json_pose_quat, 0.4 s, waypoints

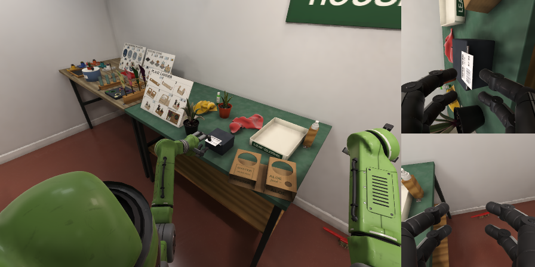R 823 -49 1100, 80 -14 -58, -17 -99 0, 50, tips 18 -33 146, 18 33 146, -18 32 146, -18 -33 147. L 635 517 963, 91 1 -42, -42 0 -91, 30, tips 19 23 146, 18 -23 147, -18 -23 147, -18 23 146. Base. Head 42 36. Camera 100 61 1528, 60 54 -59, 67 -74 0
{"right": {"position": [0.823, -0.049, 1.100], "rotation": [0.041, 0.885, -0.076, 0.459], "gripper": 0.050, "thumb": [0.018, -0.033, 0.146], "index": [0.018, 0.033, 0.146], "middle": [-0.018, 0.032, 0.146], "ring": [-0.018, -0.033, 0.147]}, "left": {"position": [0.635, 0.517, 0.963], "rotation": [0.383, -0.599, 0.592, -0.380], "gripper": 0.030, "thumb": [0.019, 0.023, 0.146], "index": [0.018, -0.023, 0.147], "middle": [-0.018, -0.023, 0.147], "ring": [-0.018, 0.023, 0.146]}, "base": [0.000, 0.000, 0.000], "head": [0.734, 0.623]}

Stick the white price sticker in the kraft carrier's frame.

{"right": {"index": [0.018, 0.032, 0.146], "middle": [-0.018, 0.033, 0.146], "ring": [-0.018, -0.033, 0.146]}, "left": {"position": [0.639, 0.516, 0.957], "gripper": 0.025, "thumb": [0.019, 0.019, 0.146], "index": [0.018, -0.019, 0.147], "middle": [-0.018, -0.019, 0.146], "ring": [-0.018, 0.019, 0.146]}}
